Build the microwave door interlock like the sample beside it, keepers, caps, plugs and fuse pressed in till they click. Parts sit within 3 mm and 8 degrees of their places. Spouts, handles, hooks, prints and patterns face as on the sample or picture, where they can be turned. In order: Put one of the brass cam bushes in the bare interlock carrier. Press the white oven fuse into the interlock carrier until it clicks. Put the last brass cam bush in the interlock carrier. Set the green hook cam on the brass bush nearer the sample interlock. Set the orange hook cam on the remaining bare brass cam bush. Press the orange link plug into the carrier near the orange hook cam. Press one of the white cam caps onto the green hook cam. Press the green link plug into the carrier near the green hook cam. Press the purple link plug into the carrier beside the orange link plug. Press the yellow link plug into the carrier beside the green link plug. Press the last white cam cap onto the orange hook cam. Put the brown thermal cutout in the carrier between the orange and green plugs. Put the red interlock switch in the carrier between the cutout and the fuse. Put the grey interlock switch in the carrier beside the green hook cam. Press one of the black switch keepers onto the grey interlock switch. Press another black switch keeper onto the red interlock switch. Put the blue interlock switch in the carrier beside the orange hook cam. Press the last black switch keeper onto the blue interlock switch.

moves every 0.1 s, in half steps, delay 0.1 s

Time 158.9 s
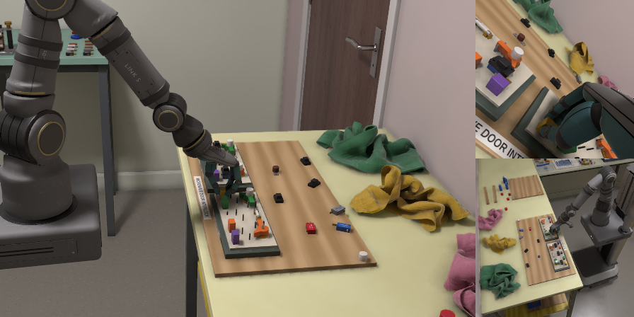C525 R501658542503600501599497512006t513529604i517547605m504548605e422554527

hold
R500500500
hold
hold
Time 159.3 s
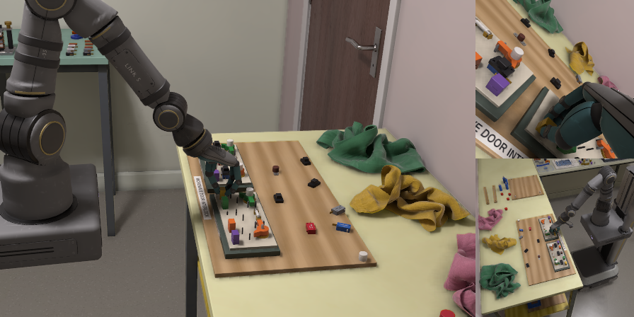C525 R501658542503600501599497512006t512529604i517547605m504548605e422554527

Rt504526488i499482491m500491495
Rt501509497i500494498m500497499
Rt500499500i500501500m500501500
Rt500499500i500501500
Rt500499500i500502500m500502500
Rt500498500i500502500m500502500
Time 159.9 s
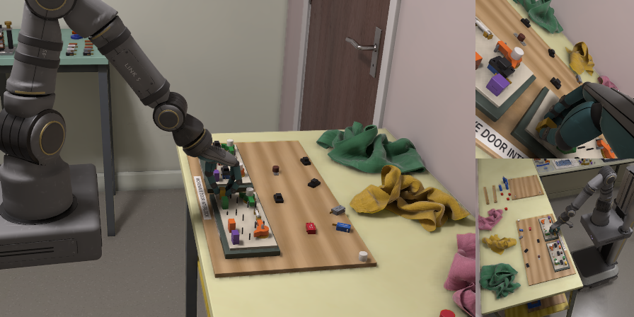C525 R501658542503600501599497512010t512526604i518549606m503549605e422554527

Rt500495500i500506500m500506500
Rt500493500i500509500m501510500
Rt501496500i500507500m501511500
Rm501510501
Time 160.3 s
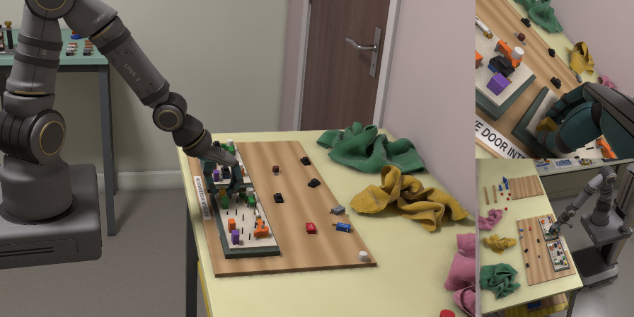C525 R501658542503600501599497512023t512521604i518557605m504556604e422554527

hold
Rm500506501
hold
Rm500498500
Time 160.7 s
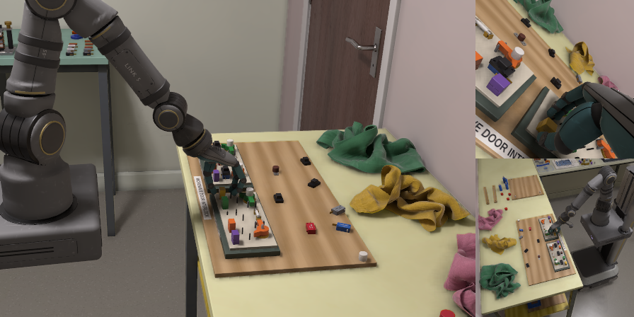C525 R501658542503600501599497512027t513521604i518558606m504564605e422554527

R500498498m500495500
R500486498
R500474498m500496500
R502464498
R522458484500502500500
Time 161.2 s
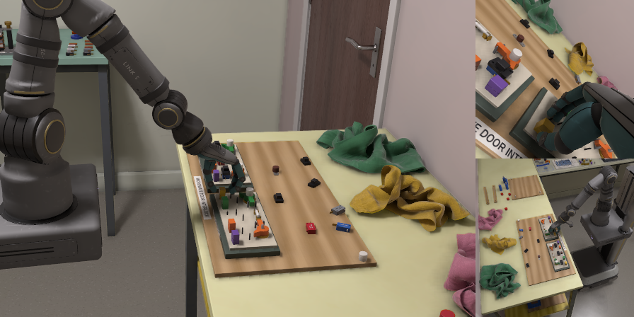C525 R501656542503600501599497512025t513521604i518558606m504558605e419554527

R549456465500506500500
R567464451e525504508
R571478449500506500500e539508512
R567490451500504500500e548510513
